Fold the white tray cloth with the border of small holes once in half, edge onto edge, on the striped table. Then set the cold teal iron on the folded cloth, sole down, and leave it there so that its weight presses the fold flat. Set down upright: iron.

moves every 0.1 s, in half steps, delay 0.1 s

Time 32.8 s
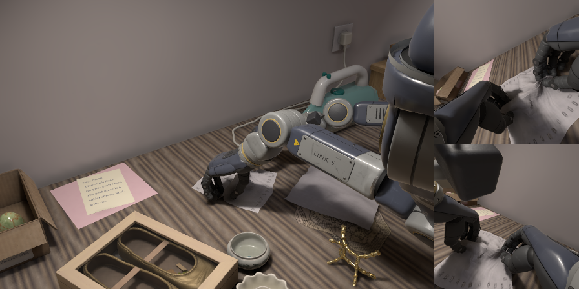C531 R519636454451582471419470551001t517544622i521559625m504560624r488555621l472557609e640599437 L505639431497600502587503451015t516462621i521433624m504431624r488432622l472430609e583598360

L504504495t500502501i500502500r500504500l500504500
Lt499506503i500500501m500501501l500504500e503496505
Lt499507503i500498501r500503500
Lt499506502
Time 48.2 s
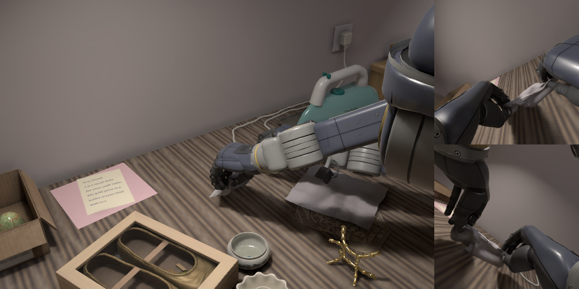C531 R526629451441572537443431545000t516544622i521560625m504560625r488555621l472557609e644615394 L508629428483595524576529441000t516454622i521440625m504441625r488445622l472443609e600552378

Re511496526
R502500499e509496528
Re509494530 L499498498
R494492502503500501500e500496524 L494492502
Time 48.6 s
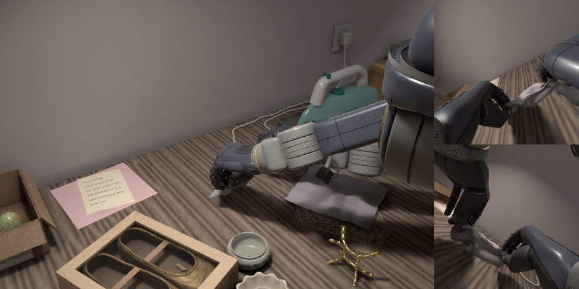C531 R526629451441572537443431545000t516544622i521560625m504560625r488555621l472557609e646614399 L508629428483595524576529441000t516454622i521440625m504441625r488445622l472443609e600552378

R486484505e486502512 L486486505499500503500
R478476510503502501500e472506502 L478478510
R473470514503504501500e463506499 L471470515499498503500
R469472514503504501500 L465468517499498506500
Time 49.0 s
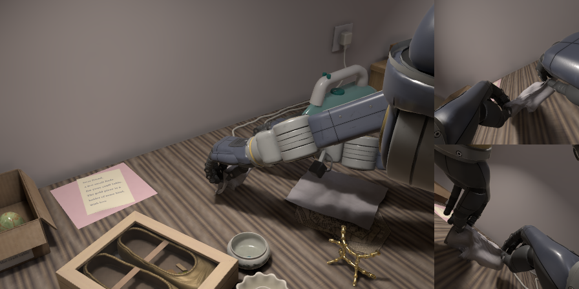C531 R522624453441571538444430544000t516544622i521560625m504560625r488555621l472557609e643614402 L504625430481595524576529441000t516454622i521440625m504441625r488445622l472443609e597549380

R464474518506502501500 L464472518499498506500
R460476520506502501500 L460478520501500504500
R457482522504502502500 L457482522501500504500
R455486524505502504500 L455488524501498504500
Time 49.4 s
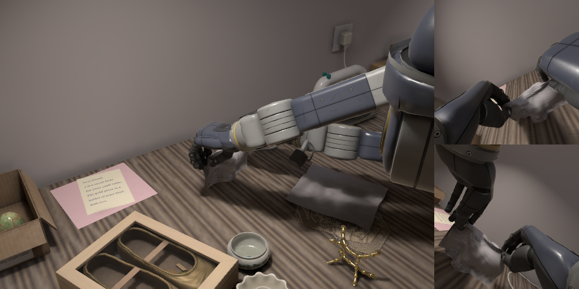C531 R512619459442570542445428543000t516544622i521560625m504560625r488555621l472557609e634612414 L494619436477595523575532442000t516454622i521440625m504441625r488445622l472443609e589544387

R455488524 L455490524501498504500
R454490522504502502500 L455490524501500504500
R455490524504502502500 L455490524501500504500
R465492517504502502500 L465494517
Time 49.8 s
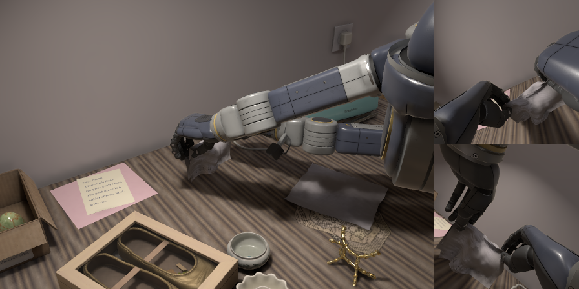C531 R503617464441568544447426542000t516544622i521560625m504560625r488555621l472557609e627609421 L485617441474594523574534442000t516454622i521440625m504441625r488445622l472443609e582544390

R478494510 L476496512501500502500
R489494505 L489496505501500502500
hold
hold
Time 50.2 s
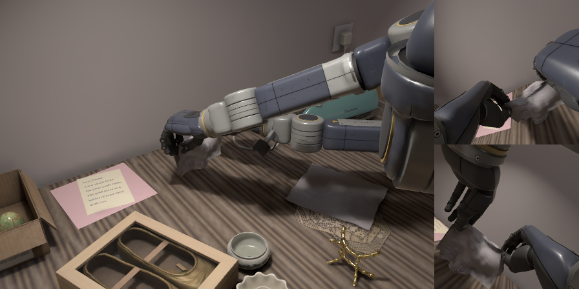C531 R498616467441567545447426541000t516544622i521560625m504560625r488555621l472557609e621607425 L480617444473594523574535443000t516454622i521440625m504441625r488445622l472443609e577544392

hold
hold
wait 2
R501508497 L501508497
R499520498 L499520498
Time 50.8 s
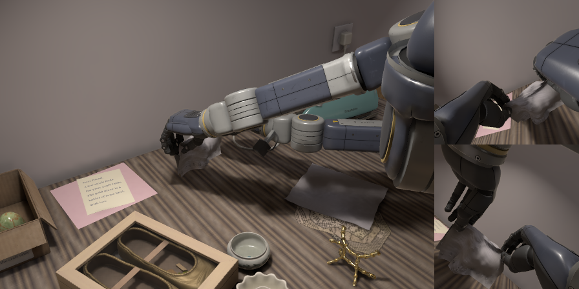C531 R498616467441567545447426541000t516544622i521560625m504560625r488555621l472557609e621607425 L480617444473593523574535443000t516454622i521440625m504441625r488445622l472443609e577544392

R497528499e496498501 L497528499
R497532499 L496530498
R507526495 L507524493
R518518487 L520516486
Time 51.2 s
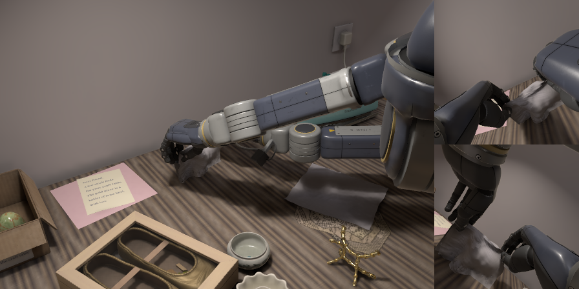C531 R498623467441567545447426541000t516544622i521560625m504560625r488555621l472557609e620607425 L480623444473594523574535443000t516454622i521440625m504441625r488445622l472443609e577550392

R529508482 L529506482
R535504481499500498500 L534502479
R537502479 L536502478
R536502478499500498500 L536504478
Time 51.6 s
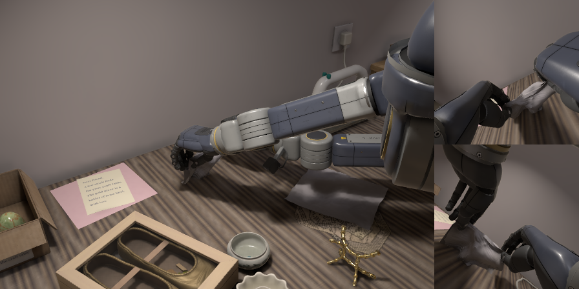C531 R504625463441567545447426542000t516544622i521560625m504560625r488555621l472557609e626610419 L487625440473593523574536443000t516454622i521440625m504441625r488445622l472443609e583554388

R536504478 L535504476
R534506479498500497500 L535506476e531502481
R534506479497500495500 L534508479
R534508479497500495500 L532508480
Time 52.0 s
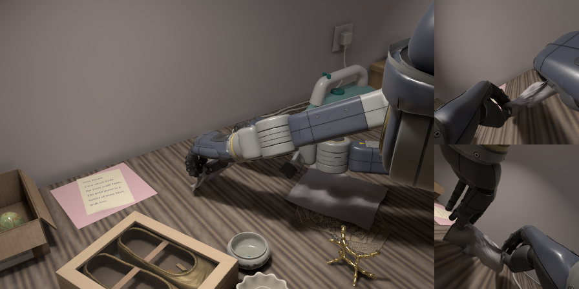C531 R512627459443569544445428543000t516544622i521560625m504560625r488555621l472557609e632613410 L494626436473593523574536443000t516454622i521440625m504441625r488445622l472443609e591556384

R527508483497500495500 L527506483
R521504488 L520504486
L510502490
R502498496
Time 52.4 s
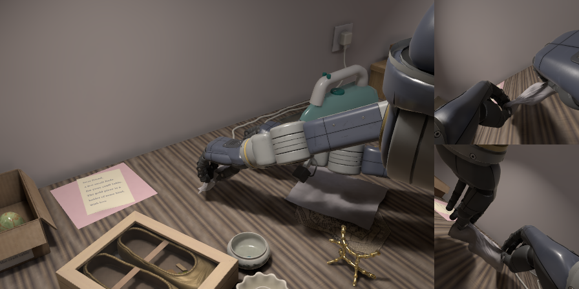C531 R518628455445572542444430544000t516544622i521560625m504560625r488555621l472557609e636615400 L500628433473593523574535443000t516454622i521440625m504441625r488445622l472443609e597557379

hold
hold
hold
R508506494499500498500e505502494 L508504494
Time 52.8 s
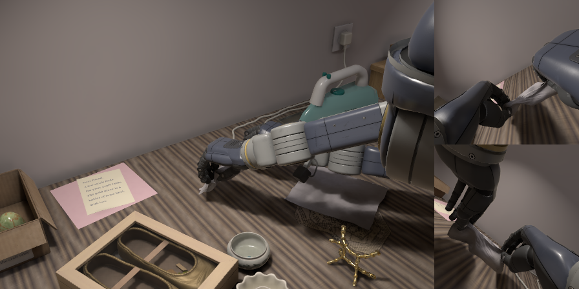C531 R518628455445572542444430544000t516544622i521560625m504560625r488555621l472557609e636615399 L500628432473594523574535443000t516454622i521440625m504441625r488445622l472443609e597557379

R518512490498500497500 L515512490499500498500
R524514486497500495500 L521516485
R525516483497500495500 L525518483498500497500
R526516482497500495500 L526520482497500495500
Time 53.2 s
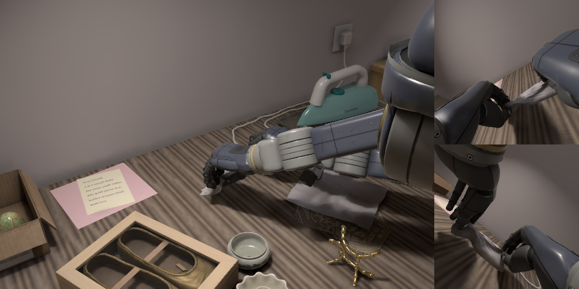C531 R522631453447574541442433546000t516544622i521560625m504560625r488555621l472557609e636616392 L504631430474594522574534442000t516454622i521440625m504441625r488445622l472443609e599559377

R529516482498500494500 L529520482497500495500
R532514480498500494500 L531516481497500495500
R534510482 L534508482
R530504484499500498500 L531504481499500498500
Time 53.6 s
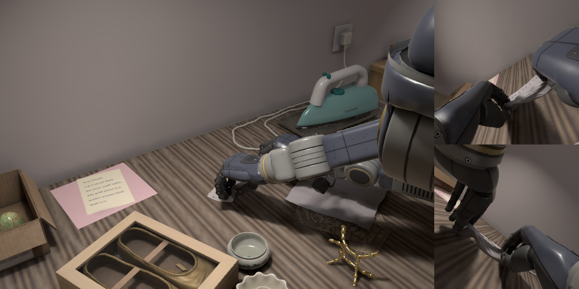C531 R528635449449577539440436547000t516544622i521560625m504560625r488555621l472557609e635615376 L510635426477595520575530442000t516454622i521440625m504441625r488445622l472443609e602558374

R524502486 L523502484499500498500
R516502491501500497500 L513500491
L505500497i499508497
hold
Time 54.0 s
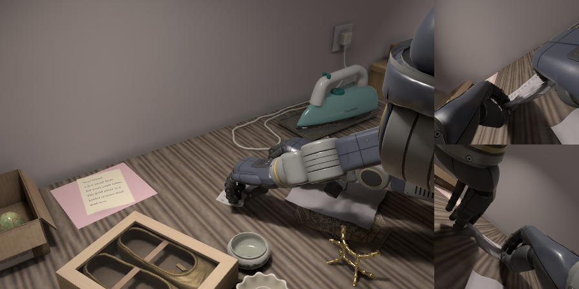C531 R533635447450577539439437547000t516544622i521560625m504560625r488555621l472557609e638614371 L515635424478596519576529441000t516454622i521440625m504441625r488445622l472443609e606557370

hold
R502498496499500498500 L502500496499500498500
R504498495498500497500t500508497i499491497 L504498495t501493498m500503499
R505498494497500495500t500504498i500493498m500498499r500501500l500501500 L505498494497500495500t500497499i500506498m500502499r500499500l500498500
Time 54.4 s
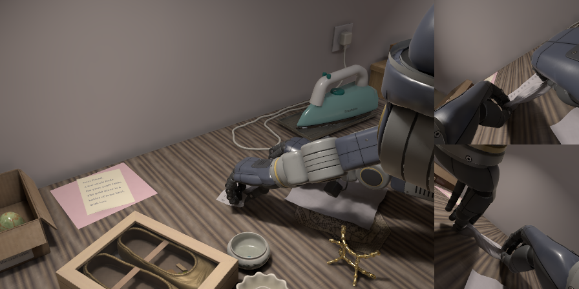C531 R533635447451578538438438548000t516544622i521560625m504560625r488555621l472557609e638614371 L515636424479596519576528441000t516454622i521440625m504441625r488445622l472443609e606557371

R507498493494500492500t499494501i500499499m500501500r500506500l500505500 L507498493495500493500t500507501i500501499m500499500r500495500l500495500
R509498492492500491500t499487502i500504500m500504501r500509500l500507500 L506498491493500493500t499515502i500496500m500495500r500491500l500493500
R510498490492500491500t499486502i500505500r500508500l500507500 L510500490492500491500t499516503m500495501l500493500
R507498493495500493500l500505500 Lt499511502
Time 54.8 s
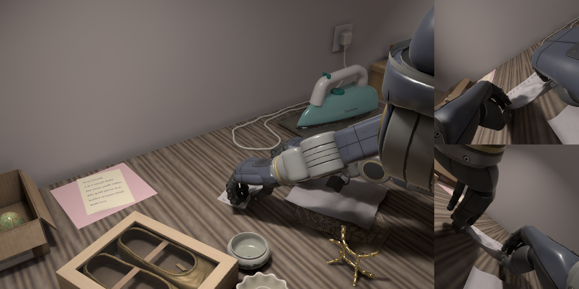C531 R535635445455583534435444551010t515536623i521561625m504562625r488561621l472562609e639614371 L517636422484598514577522440010t515464623i521439625m504438625r488439622l472437609e604551374

Rt500496501 Lt500504500e504508495
L501498497e511524485
Le510528483
Le510528483
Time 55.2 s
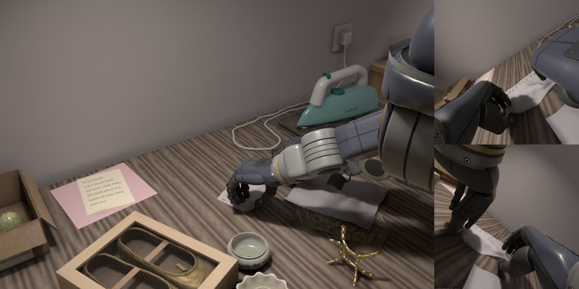C531 R535635445457584533434446552019t515529625i521564625m504564625r488564621l472566609e639613371 L518635422485598513577520440019t515470624i521436625m504437625r488436622l472434609e605550374

Lt500501501i500498501m500498500r500498500l501498500e509532482
R505498497498500497500t500497500i500503501m500503500r500503500l501503500 L504498495498500497500t500503501i500497500m500497500r500497500l501496500e506518488
R510498490494500492500t500500499i500500501m500501500r500501500l501500500 L510498490494500492500t500501500i500499500m500499500r500499500l500498500e501492502
R514496485493500490500t500496500i500504500m500505500r500505500l500505500 L515498487494500492500t500504500i500496500m500496500r500496500l500496500e498474508
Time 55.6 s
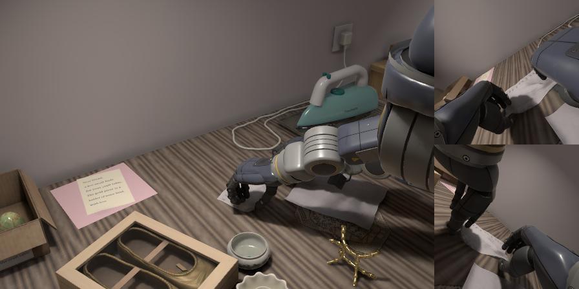C531 R537635444460586531432449553022t515528625i521566626m504565625r488566621l473568609e639614371 L519635421488599511578516439023t515472625i521434625m504434625r488434622l473431609e607554370

R517498483493500490500t500499500i500501500m500501500r500501500l500501500 L517500483494500492500t501500500i500499500m500499500r499500500l500501500
R520498484494500492500t500495500i500505499m500504500r500504500l500505500 L520500484494500492500t500504500i500496500m500496500r500496500l500497500
R522498482495500493500i500503500 L520498484495500493500l500497500
R516492489497500495500 L513494484
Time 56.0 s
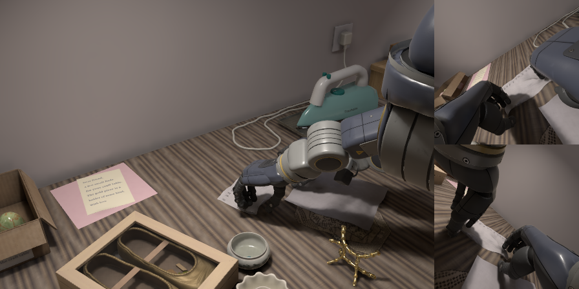C531 R540635441465589527429455555028t515525624i521568625m504568626r488569622l473571609e640613369 L523635418493600507579510439028t515474624i521432625m504431626r487431622l473430609e607549371

R509482496t500499500 L503490491
R510470510 L493478493
R519462524 L485466489
R528458537 L484456487
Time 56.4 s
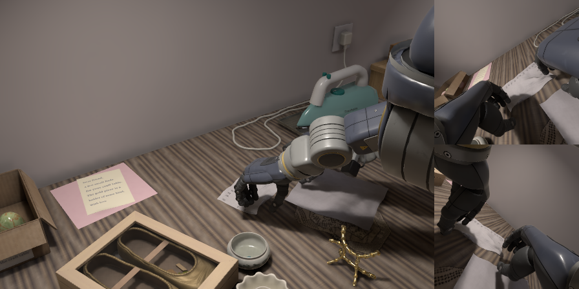C531 R543631442466590526429457555031t515523624i521570626m504570626r488570622l473573609e641613368 L522632416494600507579509439031t515476624i521430625m504430626r488429622l473427609e608546371

R536458545 L480450485e500486500
R529468538 L485462489e505496497
R513486515 L494484495e503500498
hold
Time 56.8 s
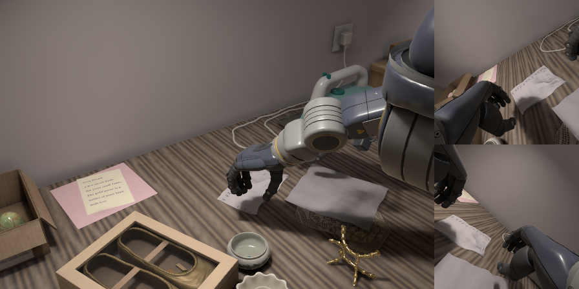C531 R550623450466590526429457555031t515523624i521570626m504570626r488570622l473573609e639614372 L519624414494600507579509439031t515476624i521430625m504430626r488429622l473427609e608543371

hold
R501500497
L501500497
hold
R500500500
hold
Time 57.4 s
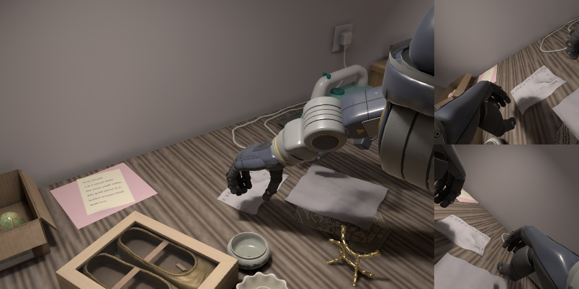C531 R550623450466590526429457555031t515523624i521570626m504570626r488570622l473573609e639614372 L519624414494600507579509439031t515476624i521430625m504430626r488429622l473427609e608544371

hold
R504492502499502498500m500501500 L498496497
R515468526495504496500t500491500i500509500m500509500r500509500l500509500 L483478490
R526442552494506495500t500490500i500510500m500511500r500510500 L466458482
